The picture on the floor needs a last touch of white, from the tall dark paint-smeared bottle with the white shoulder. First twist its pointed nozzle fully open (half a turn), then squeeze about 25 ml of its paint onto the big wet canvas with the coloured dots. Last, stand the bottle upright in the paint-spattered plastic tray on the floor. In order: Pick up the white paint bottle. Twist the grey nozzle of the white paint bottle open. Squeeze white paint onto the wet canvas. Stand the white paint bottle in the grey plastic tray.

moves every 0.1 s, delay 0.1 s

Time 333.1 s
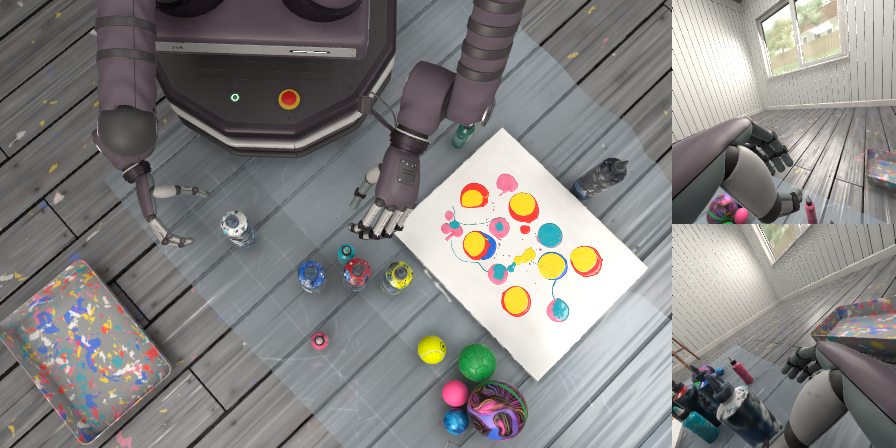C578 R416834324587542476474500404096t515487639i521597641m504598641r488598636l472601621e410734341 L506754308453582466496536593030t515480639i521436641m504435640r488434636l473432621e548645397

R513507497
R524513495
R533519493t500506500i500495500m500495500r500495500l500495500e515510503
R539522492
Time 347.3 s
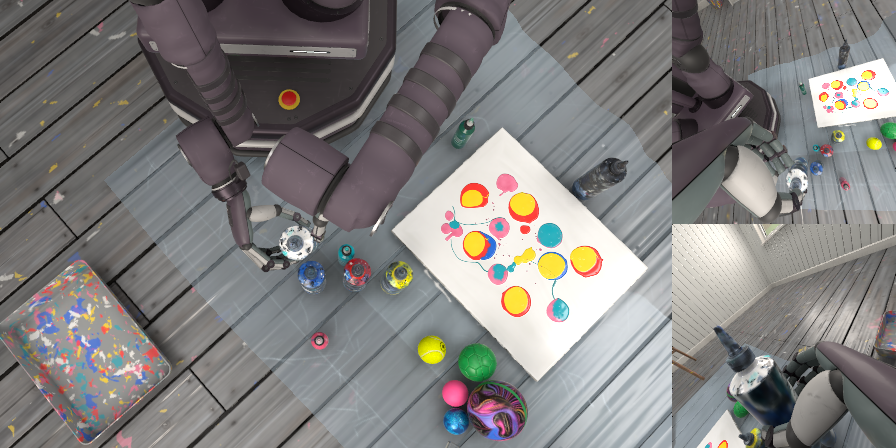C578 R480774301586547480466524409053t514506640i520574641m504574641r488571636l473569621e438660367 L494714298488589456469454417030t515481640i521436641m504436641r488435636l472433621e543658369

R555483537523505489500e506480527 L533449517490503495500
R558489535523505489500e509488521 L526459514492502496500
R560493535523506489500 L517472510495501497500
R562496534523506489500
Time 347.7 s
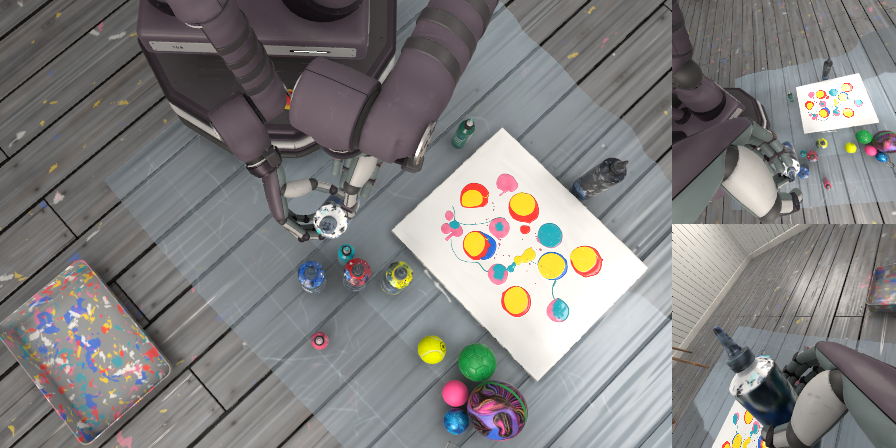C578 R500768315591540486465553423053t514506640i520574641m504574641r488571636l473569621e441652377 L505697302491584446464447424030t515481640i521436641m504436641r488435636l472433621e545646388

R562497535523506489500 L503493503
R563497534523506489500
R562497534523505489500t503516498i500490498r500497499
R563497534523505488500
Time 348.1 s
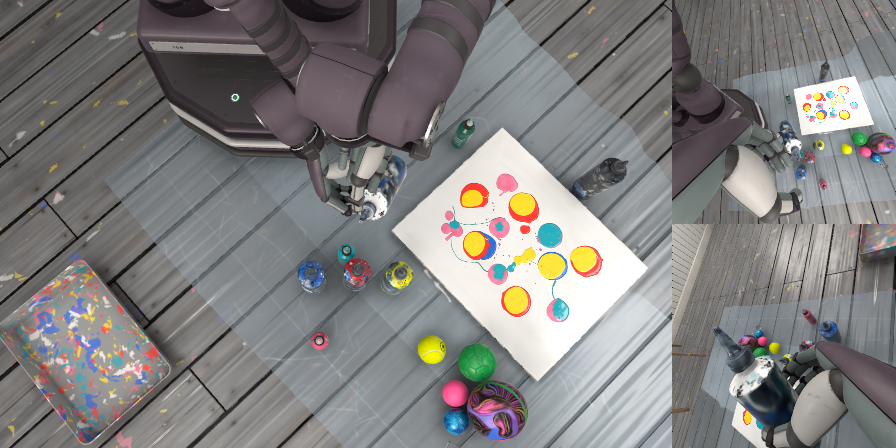C578 R521767325594532488468574441053t514506640i521574641m504574641r488571636l473569621e446652380 L506696303491583445463446424030t515481640i521436641m504436641r488435636l472433621e545646389

R562497534523504488500
R562497534523504488500e513513494
R561497534523504488500e513515492
R561497534523503488500e513518489
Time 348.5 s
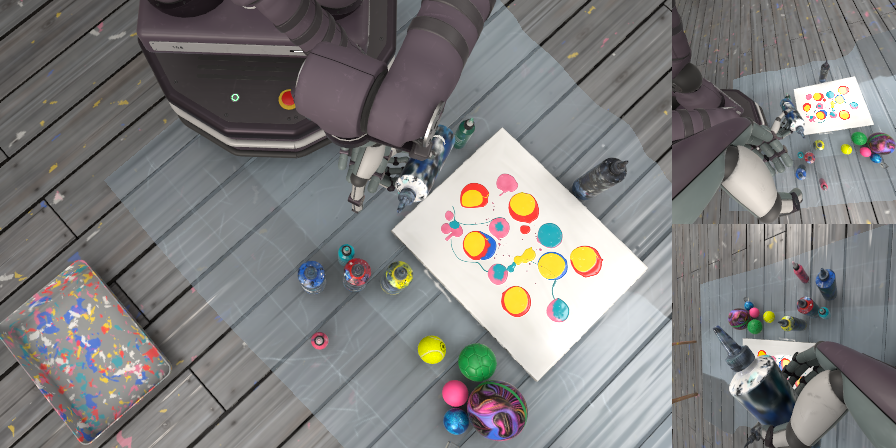C578 R541767336597522490476590464053t515506640i521574641m504574641r488571636l473569621e450656379 L506696303492583445463446424030t515481640i521436641m504436641r488435636l472433621e545646389

R561497534523503488500
R561498534523503488500
R560500531524504488500
R559505525524504487500
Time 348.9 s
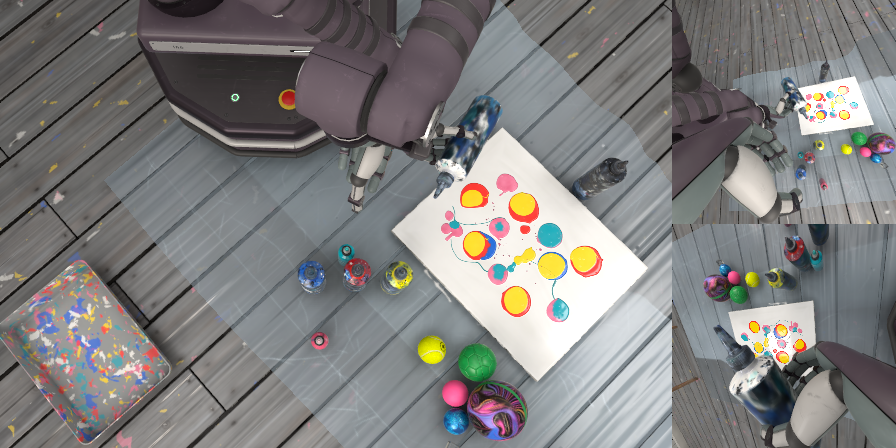C578 R558766346599513491486598485053t515507640i521574641m504574641r488571636l473569621e454661376 L506696303492583445463446424030t515481640i521436641m504436641r488435636l472433621e545646389

R556513516523503487500
R553523505523503487500
R550532495523503488500
R548540487523503488500
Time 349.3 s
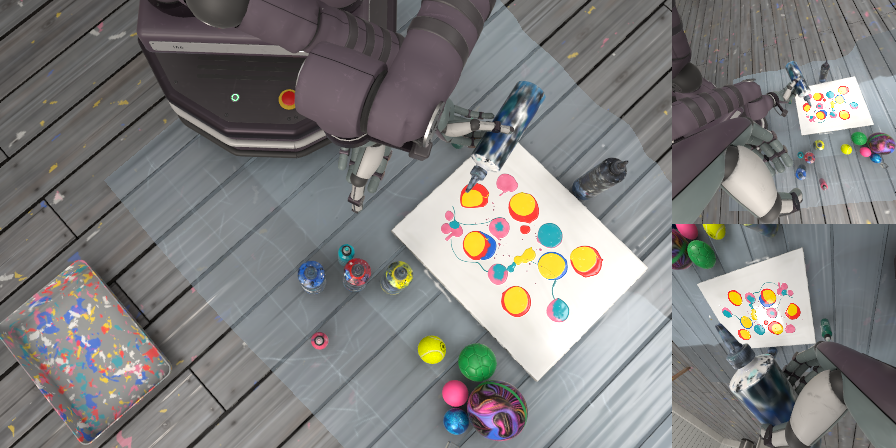C578 R579772351599501488501599515053t517507640i521575641m504574641r488571636l473569621e460682364 L506696303492583445463446424030t515481640i521436641m504436641r488435636l472433621e545646389

R546545481523504488500t498515498r500498500
R545549478522504487500
R542548478521504488500
R537545479519503489500
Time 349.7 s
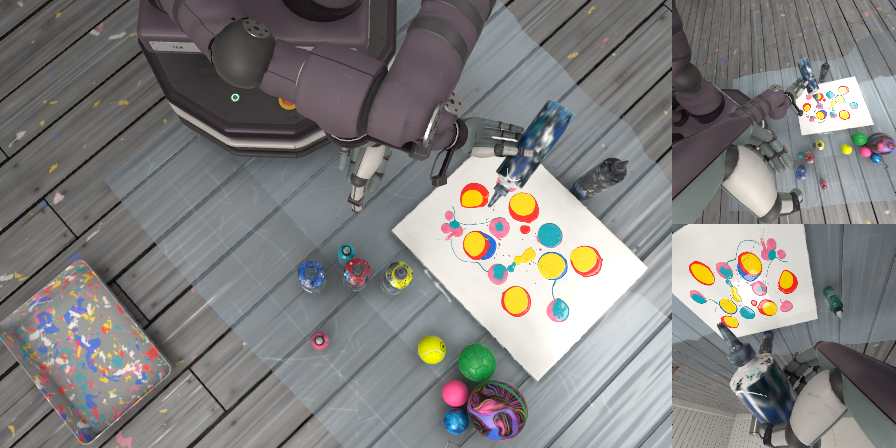C578 R593784346598492483513592536053t517507640i521575641m504574641r488571636l473569621e463704359 L506696303492583445463446424030t515481640i521436641m504436641r488435636l472433621e545646389

R530538482516503491500
R521529486512502493500e519561526
R513520491508501496500t496515498
R506511495504501498500
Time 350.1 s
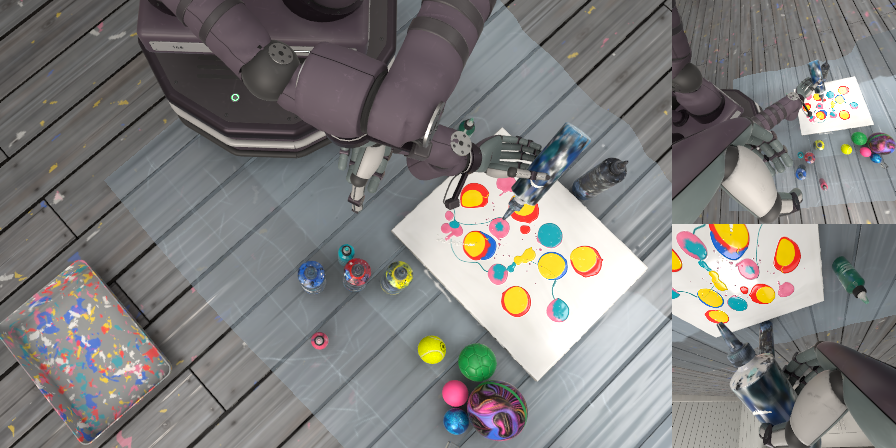C578 R603796339597486478524582553053t517507640i521575641m504574641r488571636l473569621e470733366 L506696303492583445463446424030t515481640i521436641m504436641r488435636l472433621e545646389

R502505498
hold
hold
hold
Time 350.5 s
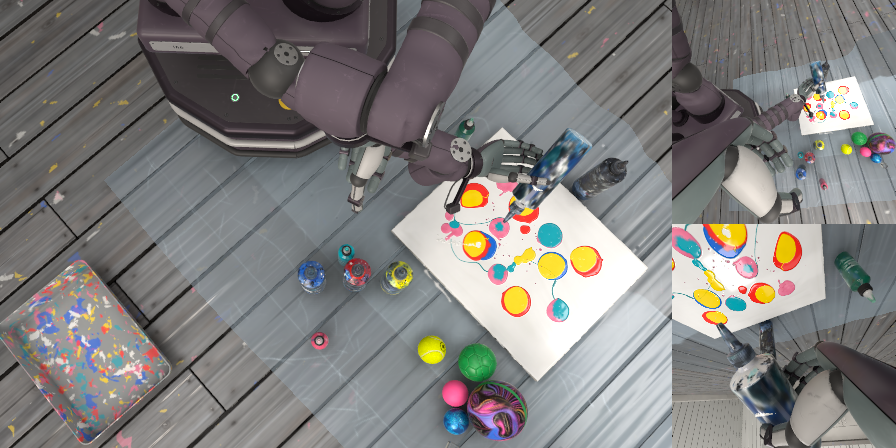C578 R604797339596486478524581554053t517507640i521575641m504575641r488571636l473569621e471735368 L506696303492583445463446424030t515481640i521436641m504436641r488435636l472433621e545646389

hold
Rt495514498
hold
hold
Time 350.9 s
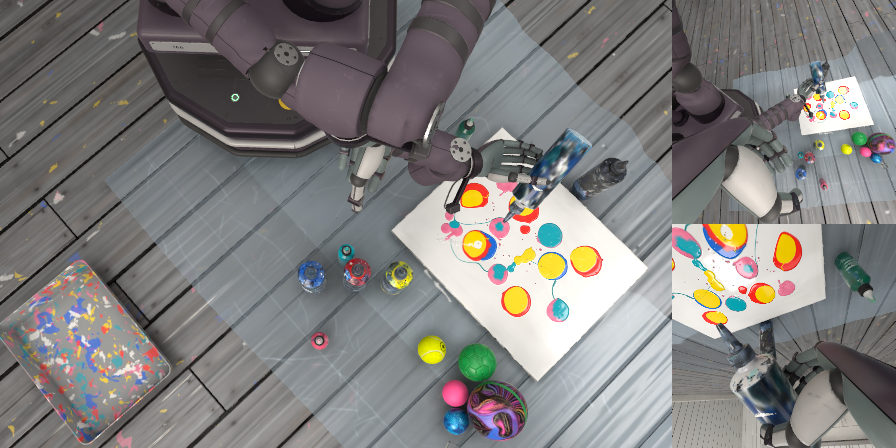C578 R604798339596486478524581554053t515507640i521575641m504575641r488571636l473569621e471735368 L506696303492583445463446424030t515481640i521436641m504436641r488435636l472433621e545646389

hold
hold
hold
hold
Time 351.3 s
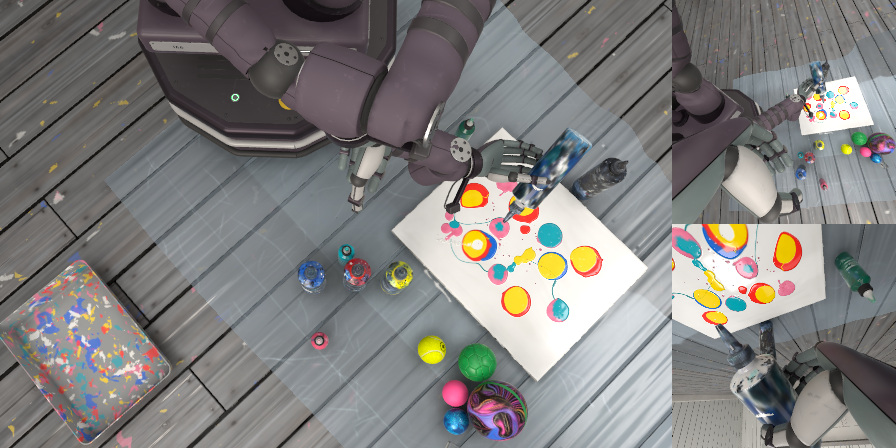C578 R604798339596486478524581554053t515507640i521575641m504575641r488571636l473569621e471735368 L506696303492583445463446424030t515481640i521436641m504436641r488435636l472433621e545646389

hold
hold
hold
hold
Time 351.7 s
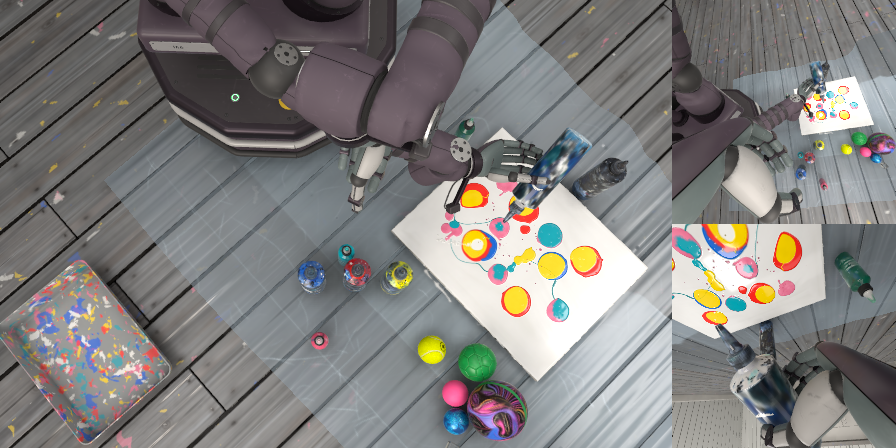C578 R604798339596486478524581554053t515507640i521575641m504575641r488571636l473569621e471735368 L506696303492583445463446424030t515481640i521436641m504436641r488435636l472433621e545646389

hold
hold
Rt497523496i500484496m500489496r500496499
Rt498530495i499480495m500487496r500495499
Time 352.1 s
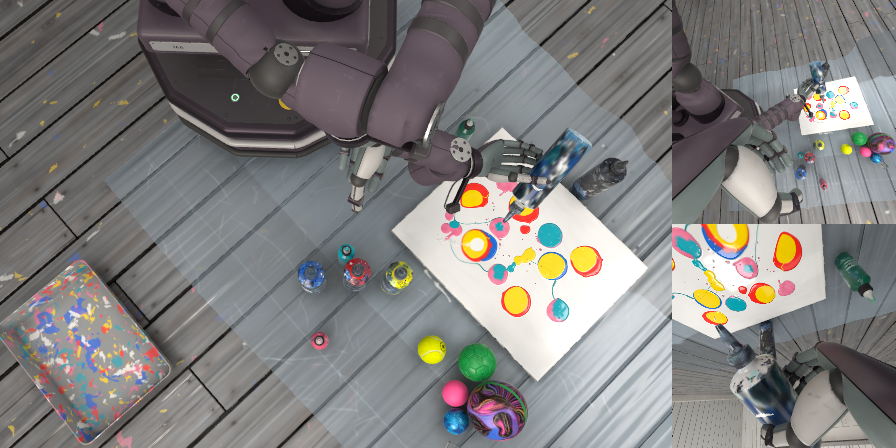C578 R604798339596486478524581554052t515507640i521575641m504575641r488571636l473569621e471735368 L506696303492583445463446424030t515481640i521436641m504436641r488435636l472433621e545646389

hold
Rt498531494
hold
hold
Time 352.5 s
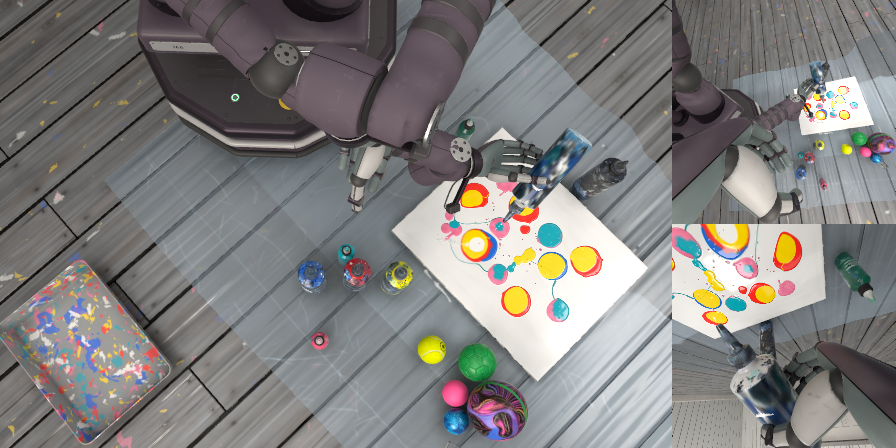C578 R604798339596486478524581554052t515508640i521574641m504574641r487571636l473569621e471735368 L506696303492583445463446424030t515481640i521436641m504436641r488435636l472433621e545646389

hold
hold
hold
hold
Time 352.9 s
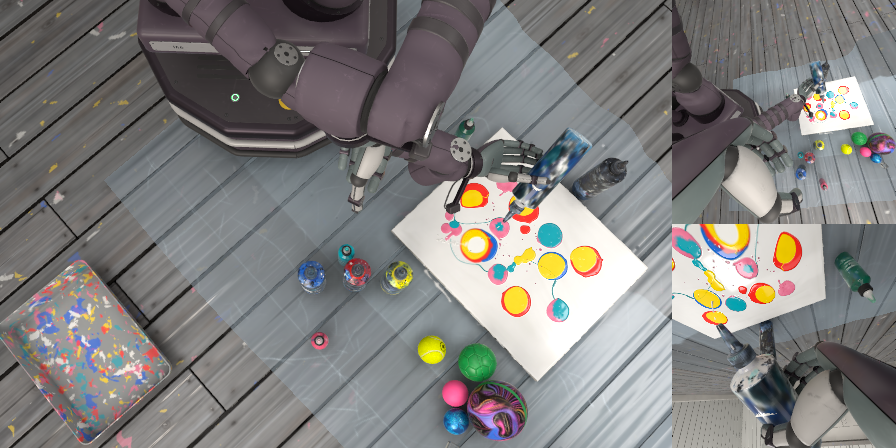C578 R604798339596486478524581554052t515508640i521574641m504574641r487571636l473569621e471735368 L506696303492583445463446424030t515481640i521436641m504436641r488435636l472433621e545646389

hold
hold
hold
hold
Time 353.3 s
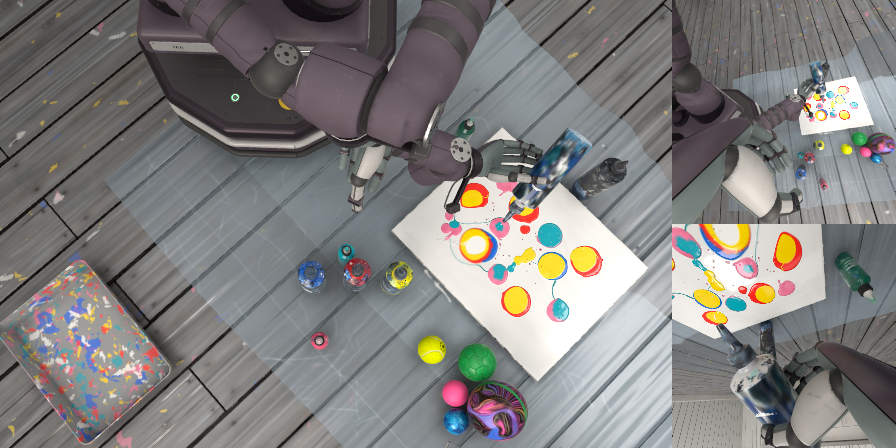C578 R604798339596486478524581554052t515508640i521574641m504574641r487571636l473569621e471735368 L506696303492583445463446424030t515481640i521436641m504436641r488435636l472433621e545646389

hold
hold
hold
hold
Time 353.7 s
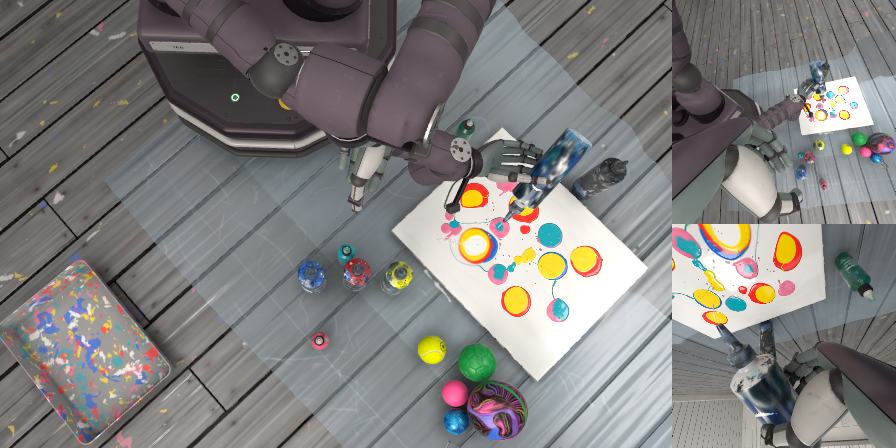C578 R604798339596486478524581554052t515508640i521574641m504574641r487571636l473569621e471735368 L506696303492583445463446424030t515481640i521436641m504436641r488435636l472433621e545646389

hold
hold
hold
hold
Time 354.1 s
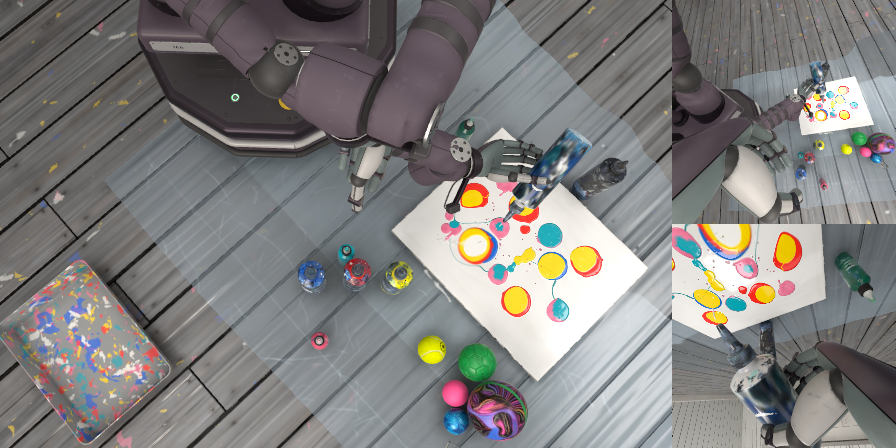C578 R604798339596486478524581554052t515508640i521574641m504574641r487571636l473569621e471735368 L506696303492583445463446424030t515481640i521436641m504436641r488435636l472433621e545646389

hold
hold
hold
hold
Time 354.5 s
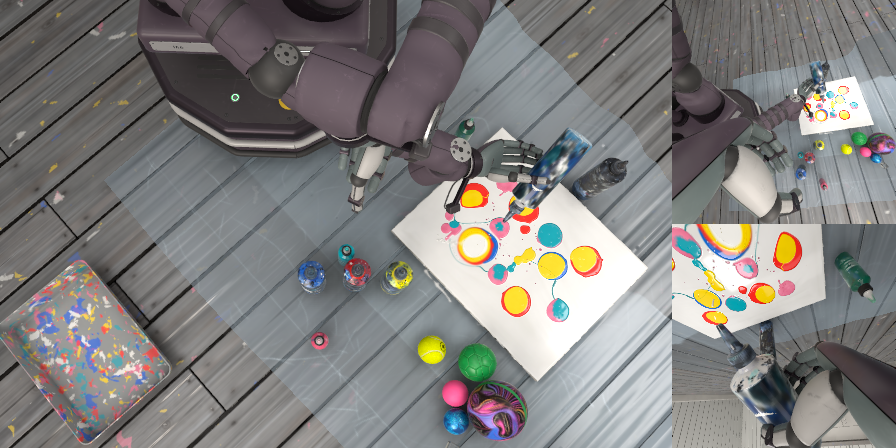C578 R604798339596486478524581554052t515508640i521574641m504574641r487571636l473569621e471735368 L506696303492583445463446424030t515481640i521436641m504436641r488435636l472433621e545646389

Rt497530494
hold
hold
hold
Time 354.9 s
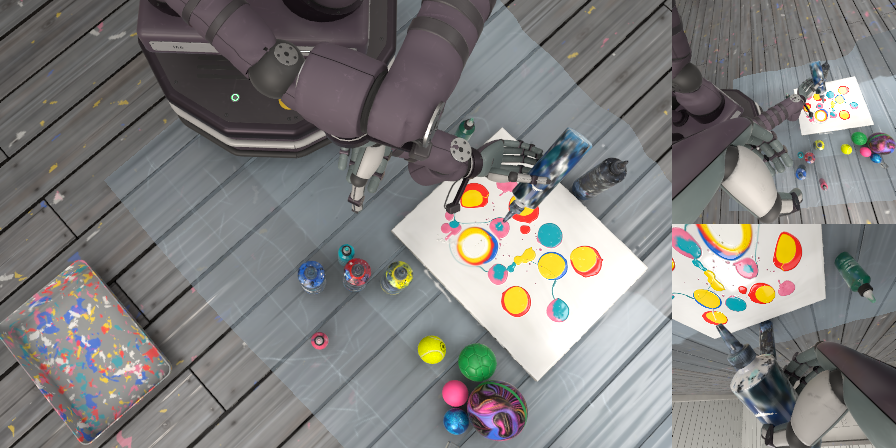C578 R604798339596486478524581554052t515508640i521574641m504575641r487571636l473569621e471735368 L506696303492583445463446424030t515481640i521436641m504436641r488435636l472433621e545646389

hold
hold
hold
hold
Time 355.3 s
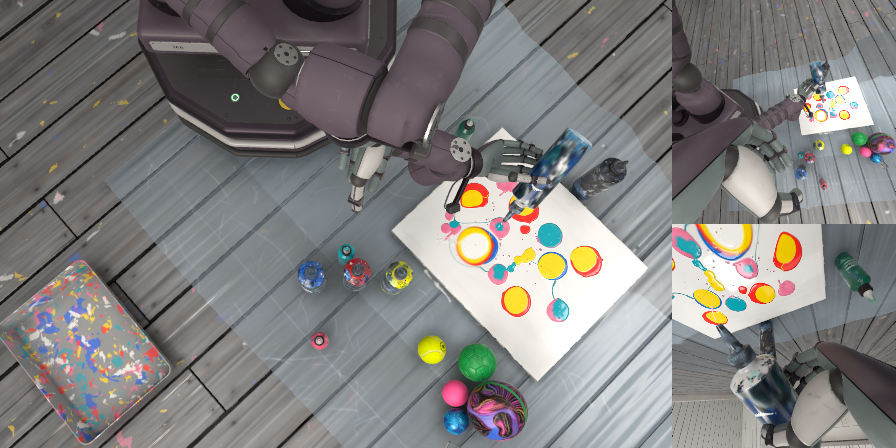C578 R604798339596486478524581554052t515508640i521574641m504575641r487571636l473569621e471735368 L506696303492583445463446424030t515481640i521436641m504436641r488435636l472433621e545646389

hold
hold
hold
hold
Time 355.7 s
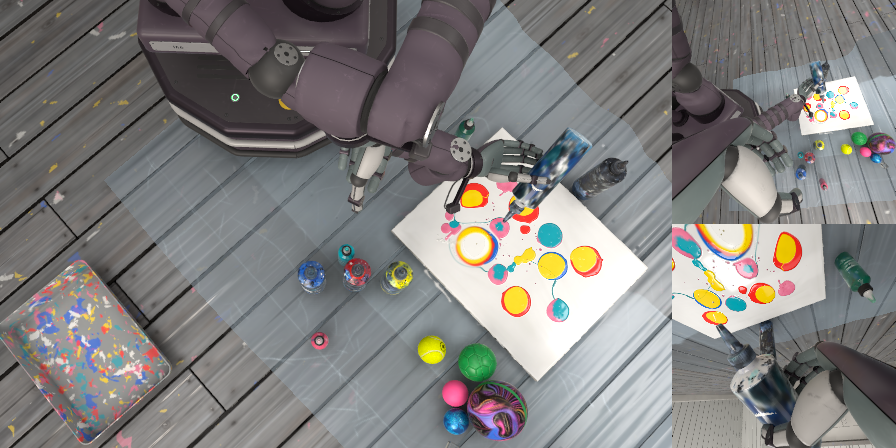C578 R604798339596486478524581554052t515508640i521574641m504575641r487571636l473569621e471735368 L506696303492583445463446424030t515481640i521436641m504436641r488435636l472433621e545646389

hold
hold
hold
hold
